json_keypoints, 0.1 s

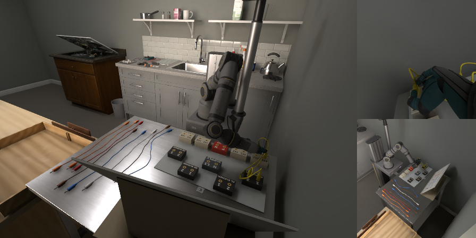R 342 312 172, -75 43 -50, 49 87 0, 1, tips 15 28 89, 17 47 92, 5 38 53. Base. Camera 1004 282 621, -78 -40 -49, -47 88 1
{"arm": {"points": [432.9, 260.1, 231.6, 337.2, 302.4, 172.0, 347.8, 321.1, 172.0], "thumb": [15.0, 28.3, 89.3], "index": [16.7, 47.3, 91.7], "middle": [5.2, 37.5, 53.1]}, "base": [0.0, 0.0, 0.000]}

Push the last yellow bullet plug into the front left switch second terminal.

{"arm": {"points": [432.0, 262.2, 233.6, 338.6, 303.7, 170.0, 348.5, 321.1, 169.9], "thumb": [15.8, 36.1, 85.7], "index": [17.4, 38.6, 86.5], "middle": [5.2, 37.6, 53.1]}}
